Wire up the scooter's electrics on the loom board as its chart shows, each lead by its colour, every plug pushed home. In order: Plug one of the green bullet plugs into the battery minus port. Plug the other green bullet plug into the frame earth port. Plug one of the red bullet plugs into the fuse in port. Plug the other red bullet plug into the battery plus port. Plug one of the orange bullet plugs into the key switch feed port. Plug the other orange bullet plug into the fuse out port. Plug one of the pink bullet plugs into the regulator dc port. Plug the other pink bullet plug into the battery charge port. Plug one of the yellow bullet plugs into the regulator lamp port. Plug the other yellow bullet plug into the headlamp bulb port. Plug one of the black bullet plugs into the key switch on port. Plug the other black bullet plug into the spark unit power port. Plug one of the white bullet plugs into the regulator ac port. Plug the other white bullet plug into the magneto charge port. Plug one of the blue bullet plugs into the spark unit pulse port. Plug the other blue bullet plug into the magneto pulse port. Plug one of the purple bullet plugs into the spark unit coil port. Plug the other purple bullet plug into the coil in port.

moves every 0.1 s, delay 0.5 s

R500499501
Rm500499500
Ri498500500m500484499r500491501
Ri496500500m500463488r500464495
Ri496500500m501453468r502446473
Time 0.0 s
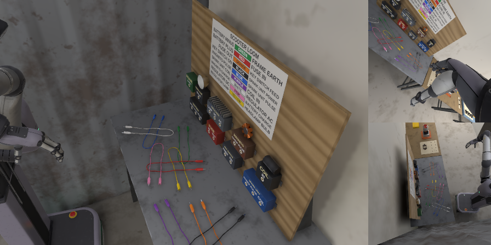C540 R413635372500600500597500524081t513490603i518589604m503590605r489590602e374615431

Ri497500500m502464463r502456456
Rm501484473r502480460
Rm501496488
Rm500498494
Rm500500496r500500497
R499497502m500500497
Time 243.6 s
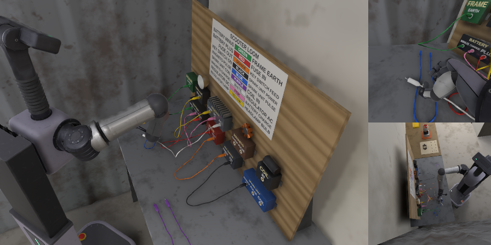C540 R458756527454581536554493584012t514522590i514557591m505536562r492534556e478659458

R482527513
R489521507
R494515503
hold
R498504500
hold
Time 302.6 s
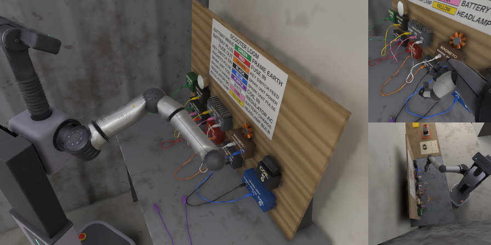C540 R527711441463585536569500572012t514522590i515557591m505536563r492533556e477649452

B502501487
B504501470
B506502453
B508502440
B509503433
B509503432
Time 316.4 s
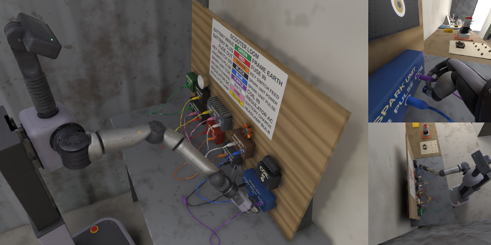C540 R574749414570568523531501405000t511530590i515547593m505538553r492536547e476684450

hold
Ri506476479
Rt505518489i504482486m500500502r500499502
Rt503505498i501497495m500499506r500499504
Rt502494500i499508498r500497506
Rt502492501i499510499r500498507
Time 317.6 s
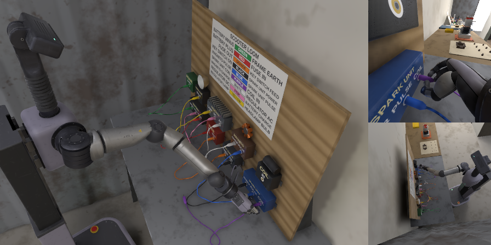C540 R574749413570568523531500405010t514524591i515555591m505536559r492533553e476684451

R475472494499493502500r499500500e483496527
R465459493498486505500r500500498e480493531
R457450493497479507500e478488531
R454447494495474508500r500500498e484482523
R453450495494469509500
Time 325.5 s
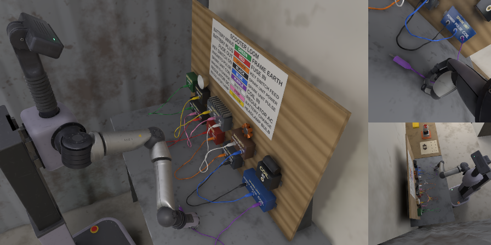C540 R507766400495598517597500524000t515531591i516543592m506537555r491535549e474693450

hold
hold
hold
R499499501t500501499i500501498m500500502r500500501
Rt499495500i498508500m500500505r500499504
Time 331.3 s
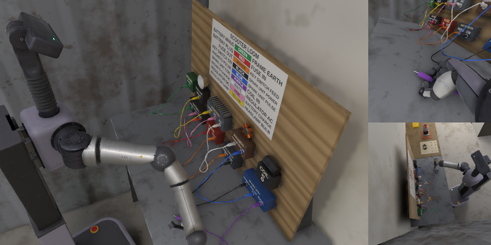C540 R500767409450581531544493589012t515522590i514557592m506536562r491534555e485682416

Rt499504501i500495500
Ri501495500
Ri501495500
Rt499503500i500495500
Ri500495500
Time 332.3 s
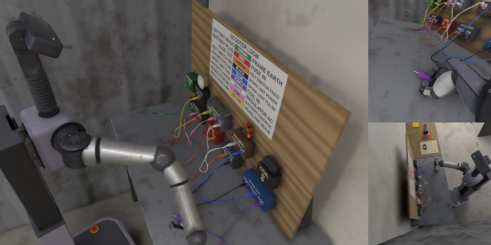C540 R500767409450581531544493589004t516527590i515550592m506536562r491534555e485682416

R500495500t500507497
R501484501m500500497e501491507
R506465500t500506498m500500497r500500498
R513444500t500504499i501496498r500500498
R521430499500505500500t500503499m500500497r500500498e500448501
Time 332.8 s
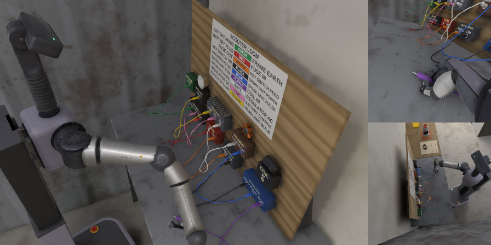C540 R500767409450581531544493589002t516527590i516547592m506536560r491534554e485682416

R526427497499514500500i501497499r500501498e497442496
R528432496499525500500t500504499i501496498m500501499e493443497
R527440495499534500500t500503499i500497498e490447501
R525448496499539500500e488452506
R524454497499541500500e487456510
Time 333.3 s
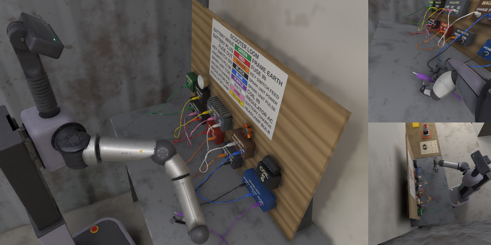C540 R504754409450581531545493589002t515527590i516547592m506537557r491534551e485673418

R523459498499542500500e485459514
R523462498499543500500e483462519
R523465498498543500500e481465523
R522467499498543500500e480468528
R522470500498543501500e479472532
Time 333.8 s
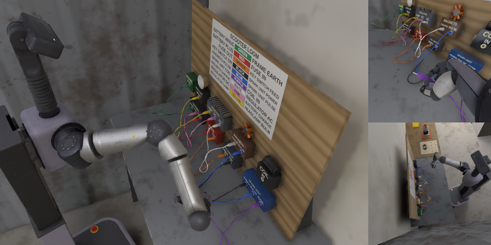C540 R515731408466582547577495564003t515527590i515547592m506537555r491535549e482652419

R523472501499543501500e478476535
R524475502499543501500t500504498i501496498e477481538
R525477503499542501500t500503499e476486540
R525480504499542501500i501497499
R526483505499542501500
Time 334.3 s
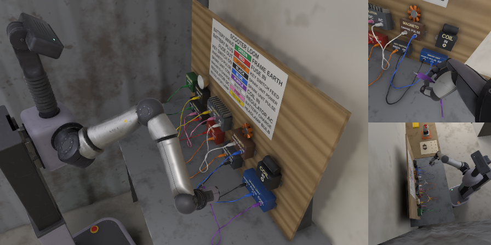C540 R525718408496583556599496513003t515527590i515547592m506537555r491535549e475639428

R528486507499541501500
R530491508499540501500t500504499i500496498
R531495509500538501500
R531501510500536501500
R530504510500532500500
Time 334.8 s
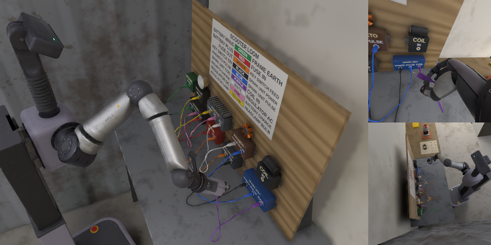C540 R536710408524584549591498458003t515527590i516547592m506537555r491535549e466633443

R527506509499526500500
R527508509499522499500
R528510511499519499500
R529515512500518499500
R529521513500516500500
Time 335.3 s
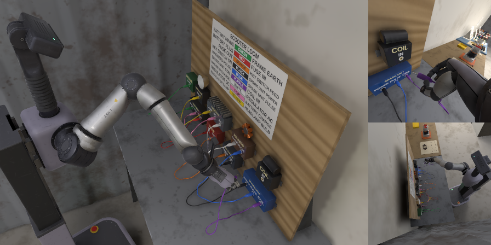C540 R549709411542585532560501420003t515527591i515547592m506537556r491535549e462632448

R525521511500513500500
R516515507t501504498
Ri501495497
R501502501i501496498m500500499r500500499
Rt500503499
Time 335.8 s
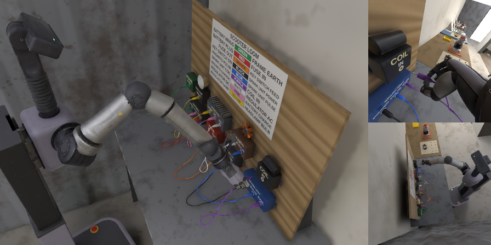C540 R560714415549585519537500407003t515527591i515547592m506537556r491535549e470632432

Rm500499500
Rr500500501
Rm500500501
hold
hold
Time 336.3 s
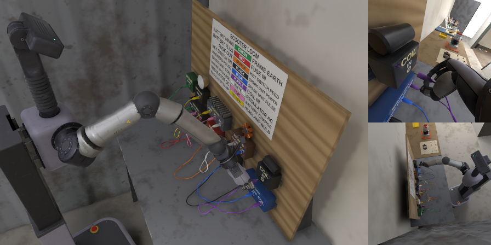C540 R564718416551585516530500405003t515527590i516547592m506537555r491535549e474638431

hold
hold
hold
hold
R503498500499500503500
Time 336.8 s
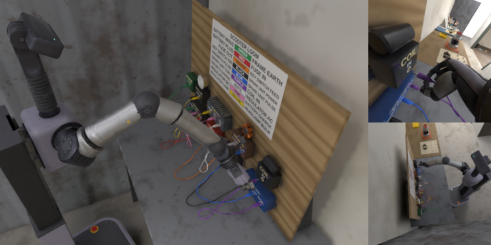C540 R565718416551585516530500405003t515527590i516547592m506537556r491535550e474638431

R506498499498501505500
R507498499498501505500
R505499500
R503499501
R502499502
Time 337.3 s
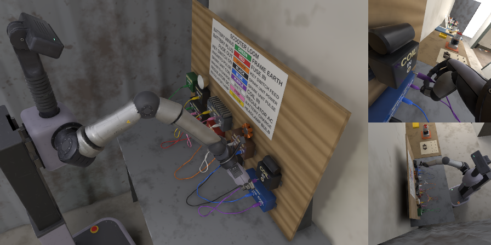C540 R565718416550585516530499405003t515527590i516547592m506537556r491535550e474638431

R503498503
R504499503
R504499503
R503499502
R502498502
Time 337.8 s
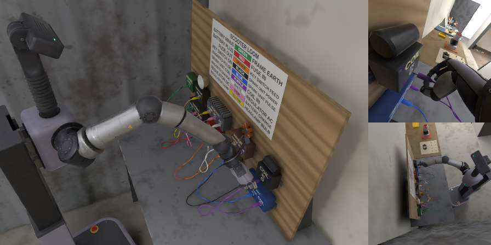C540 R567718416546588514529499404003t515527590i516547592m506537556r491535550e476640428

Rt501504498
Ri501495498m500500499r500500499
Rt502505498i501495497
Rt502506498i501494497m500500498r500501498
Ri501493497
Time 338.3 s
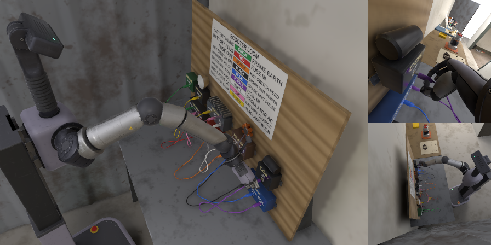C540 R568718417546588514529499404003t514527590i516547592m506537556r491535550e477642427

Rt502507498i501493497m500501498
Rr500500499
hold
hold
hold
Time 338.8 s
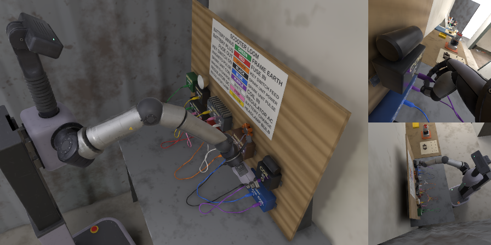C540 R568718417546587514529499404002t515527590i516547592m506537554r491536548e477642427

R501500502502500492500t502509496i501491495
R501500502505500483500t503516491i503485489m500499501r500500501
R500501501506500477500t504524485i504479482
R500501500507500475500t505524484e484532580
R500499503507500481500i506478482r500500499
R502498505505500488500t505524483m500501499
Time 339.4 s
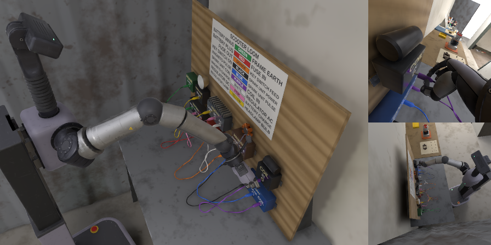C540 R568718417547587514529499404003t515527590i516547592m506538553r491536547e477642428

R504496507t505525483
R506497507
R507498508i506476480
R507498508
R507498509
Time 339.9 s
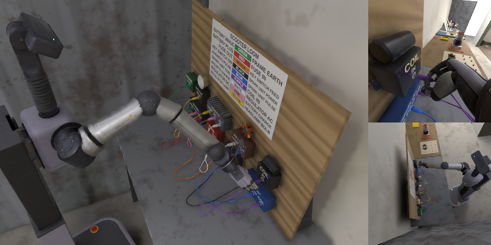C540 R569719417568570520529499404001t513528590i515546592m506537553r491536547e472650451

R508499509
R509499510
R510499511
R510499511
hold
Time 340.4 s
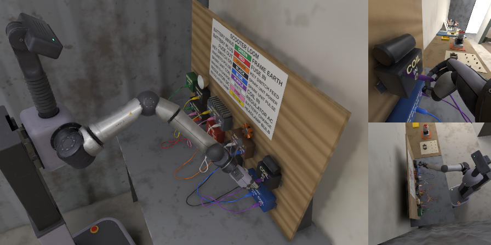C540 R571718418570568520528499404001t511529590i515547593m506538553r491536547e473650450

hold
hold
hold
hold
R502499504500498500500
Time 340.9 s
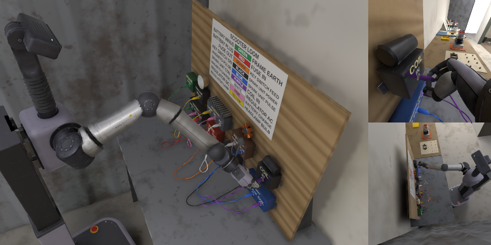C540 R572718418570568520528499404000t510530589i515547593m506538553r491536547e474650447

R499499501
R498499499
R497499499
hold
hold
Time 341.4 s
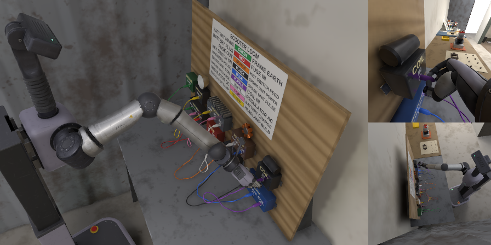C540 R572718419570568520528499404000t510530589i515547593m506538553r491536547e474650447

Rt507523485i506477481r500501500
Rt506519489i505480485m500500499r500501499
Rt505515492i504484489
Rt504513494i503486491
hold
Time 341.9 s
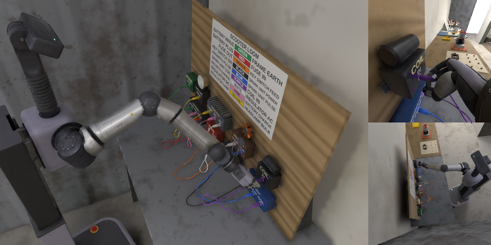C540 R572718419570568521529499404000t511529590i515547593m506538553r491536547e473650450

Rr500500501
hold
hold
hold
hold
hold
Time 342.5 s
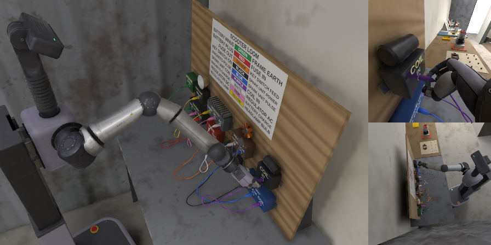C540 R572718418570568521529499404001t512529591i515547593m506538552r491537546e473650449

Rt504511495i502489493m500499502r500499501
Rt503501499i500500497m500499504r500498503
Rt502490501i498514499m500498507r500498505
Rt501486501i498519499m500500505r500497506
Rt500484500i497518499m499500505r500498507
Rt500491499i499509499m499500505r500500507
Rt500497499
Ri500499500m500500503
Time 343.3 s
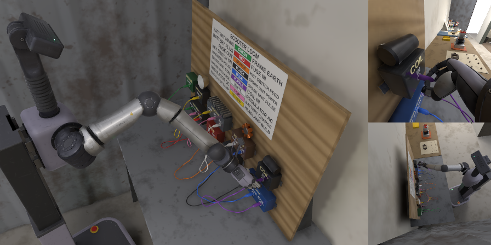C540 R572718418570568521529499404004t513527591i515550592m506537556r491535549e473650450

R495496498
R488489496
R475481491m500501502
R460471486m500501500r500500499
R447465481m500500499r500500498
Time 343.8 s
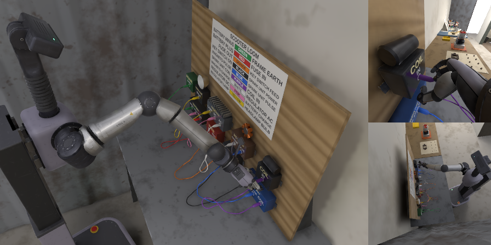C540 R572718419570568521529499404026t513513590i513566591m505536562r491534558e473650450

R439461477
R439464475
R444469476r500500499
R457477482
R473485490
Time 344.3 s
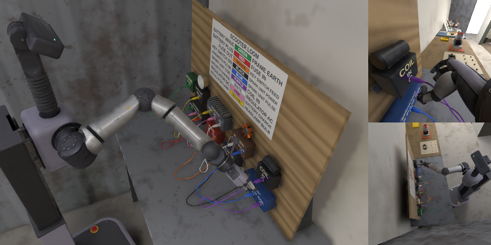C540 R562712414569569521530499404026t513513590i513565591m505537563r491534557e465654463

hold
hold
hold
hold
hold
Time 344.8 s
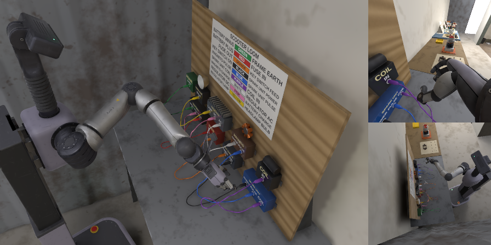C540 R543701406570568521530499404025t513513590i513565591m505536562r491534556e455655472

hold
hold
hold
hold
hold
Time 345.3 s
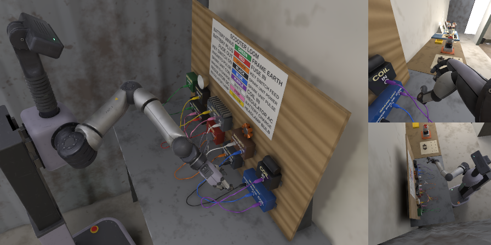C540 R542700406570568521529499404025t513513590i513565591m505536562r491534555e454654472

hold
hold
hold
hold
R499499500
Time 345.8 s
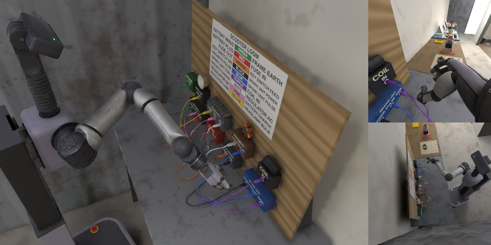C540 R542700406570568521529499404025t513513590i513565591m505536562r491534555e454654472

hold
hold
hold
hold
hold
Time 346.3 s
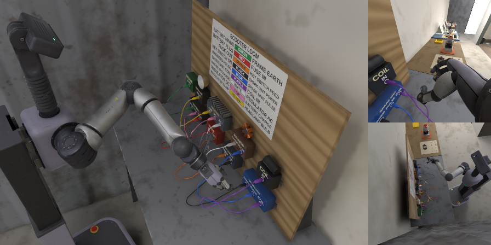C540 R542700406570568521529499404025t513513590i513565591m505536562r491534555e454654472

done
